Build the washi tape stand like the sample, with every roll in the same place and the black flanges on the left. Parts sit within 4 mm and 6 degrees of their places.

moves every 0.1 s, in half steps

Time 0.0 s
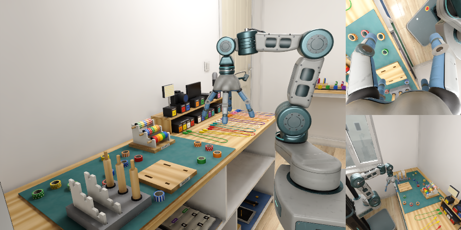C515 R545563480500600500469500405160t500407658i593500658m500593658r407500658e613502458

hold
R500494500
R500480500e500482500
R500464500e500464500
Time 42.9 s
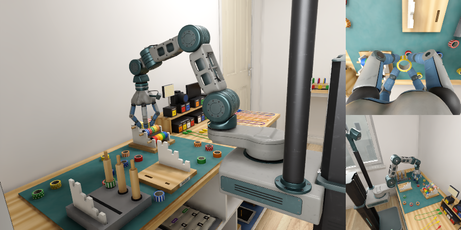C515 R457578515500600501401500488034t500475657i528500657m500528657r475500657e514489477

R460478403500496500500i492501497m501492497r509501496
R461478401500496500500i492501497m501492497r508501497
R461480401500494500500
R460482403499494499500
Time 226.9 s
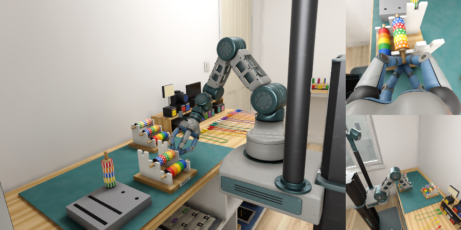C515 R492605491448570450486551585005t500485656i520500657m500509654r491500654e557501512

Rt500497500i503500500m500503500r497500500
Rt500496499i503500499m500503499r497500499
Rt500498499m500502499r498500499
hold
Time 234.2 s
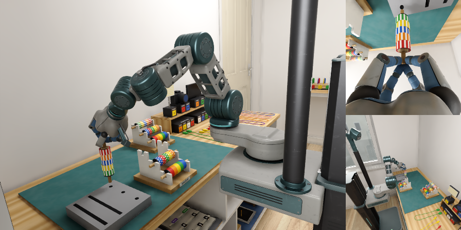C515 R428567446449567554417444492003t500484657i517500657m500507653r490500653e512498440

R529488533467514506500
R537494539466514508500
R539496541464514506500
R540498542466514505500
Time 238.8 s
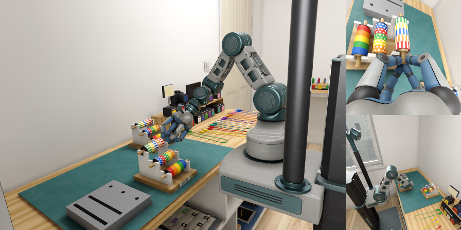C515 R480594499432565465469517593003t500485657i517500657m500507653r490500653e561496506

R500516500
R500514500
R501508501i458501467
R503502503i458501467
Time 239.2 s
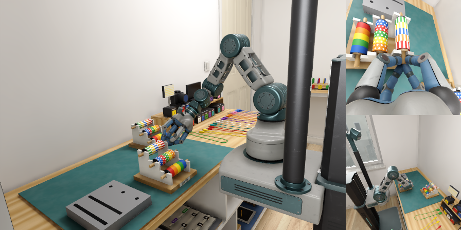C515 R481597500432565465469517593003t500485657i517500657m500507653r490500653e559498508

Ri458501467
Ri458501467
Ri458501467
Ri458501467
R500500500501500499500t500521487i466501477m500476482r525500482
Rt500508497i487500494m500491495r509500495
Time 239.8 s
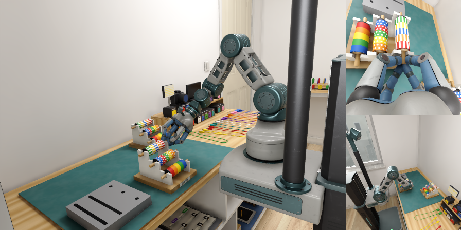C515 R481597500432565466469517594003t500485657i517500657m500507653r490500653e560498508

R500500500500500500500t500499500i501500500m500501500r499500500
Rt500497500i503500500m500503500r497500500
Rt500496499i504500499m500505499r496500499
Rt500497499m500503499r498500499
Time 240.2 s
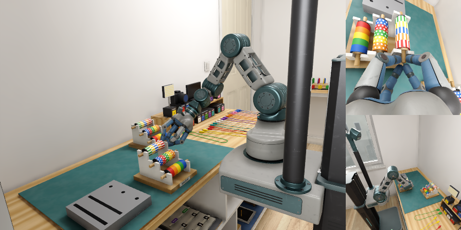C515 R481597500432565466469517594011t500481657i522500658m500511654r486500654e560498508

Ri502500499
Rt500499500i500500499
Ri499500500
Rt500499500m500504501r498500501
R501498501m500507503r495500502
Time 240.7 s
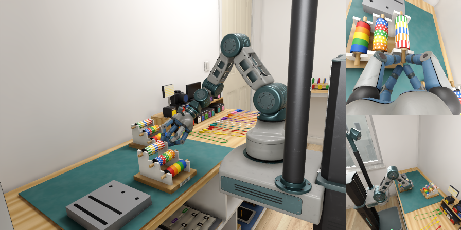C515 R481597500432565466469517594015t500479657i522500657m500513653r485500654e560498508

R510496510m500508503r494500503
R518494519m500506503r495500503
R515494516m500504502r496500502
R507498507
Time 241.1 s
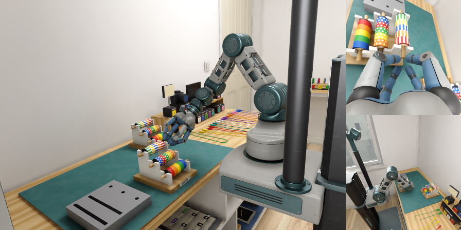C515 R484596503432565466469517594024t500478657i522500657m500521657r479500657e562497508

Rm500502501
Ri501500500
R500498500t500493500i507500500m500507500r493500500
R503484503503500494500t500481500i519500500m500519500r481500500
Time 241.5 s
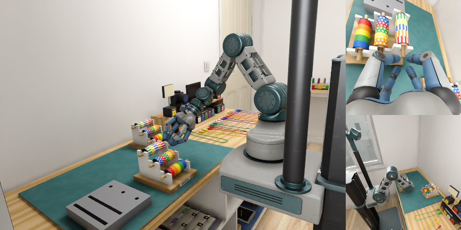C515 R484596503432565466469517594027t500477657i523500657m500523657r477500657e562497508

R508466509506500489500t500471500i529500500m500530500r470500500
R517448517510500479500t500470500i531500500m500532500r469500500
R523440527513500473500m500522500r478500500
R532442536516500471500t500490500
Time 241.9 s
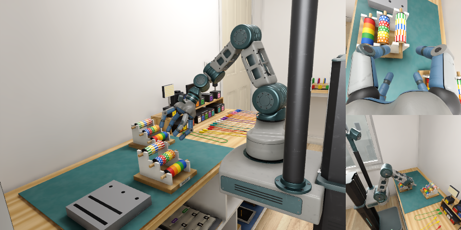C515 R487586506442576470471514595092t500444657i555500658m500555658r445500658e568490500

R539450543515500472500
R533462538510500476500
R522476526507500485500
R510490513503500492500
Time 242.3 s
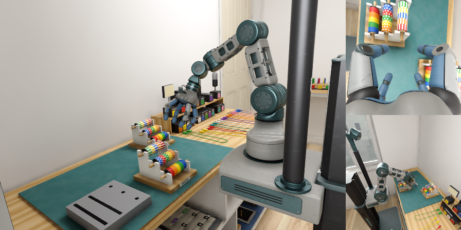C515 R494578514455586478473511596099t500441657i559500657m500559658r441500658e573487494

hold
R499500501
hold
hold
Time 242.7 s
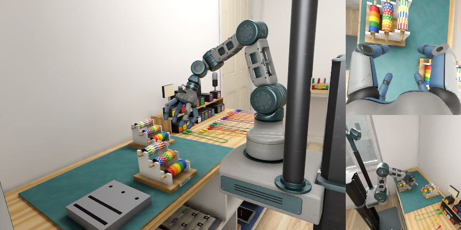C515 R494578514456587477473511596099t500441657i559500657m500559658r441500658e573487495

hold
hold
hold
hold
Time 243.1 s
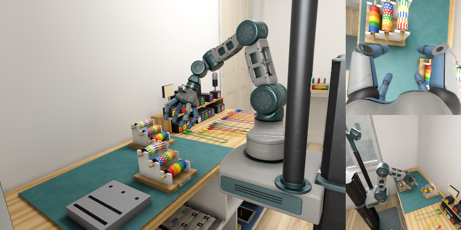C515 R494578514456587477473511596099t500441657i559500657m500559658r441500658e573487495

hold
hold
hold
hold
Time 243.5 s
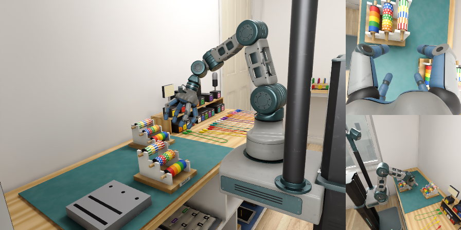C515 R494578514456587477473511596099t500441657i559500657m500559658r441500658e573487495

done
